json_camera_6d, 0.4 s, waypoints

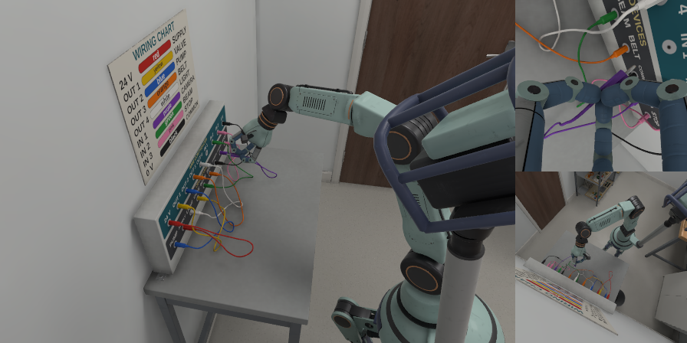R -56 -49 1087, -53 63 57, -37 -78 51, 2, tips 0 -9 132, 8 4 127, -6 7 133. Base. Camera 829, -2 -77 -64
{"arm": {"position": [-0.056, -0.049, 1.087], "rotation": [-0.764, -0.063, -0.642, -0.367, -0.777, 0.512], "gripper": 0.002, "thumb": [0.000, -0.009, 0.132], "index": [0.008, 0.004, 0.127], "middle": [-0.006, 0.007, 0.133]}, "base": [0.000, 0.000, 0.000]}

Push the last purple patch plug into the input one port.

{"arm": {"position": [-0.113, -0.054, 1.106], "rotation": [-0.813, -0.148, -0.563, -0.226, -0.811, 0.540], "gripper": 0.000, "thumb": [0.000, -0.002, 0.128], "index": [0.007, 0.004, 0.127], "middle": [0.002, -0.001, 0.126]}, "base": [0.000, 0.000, 0.000]}
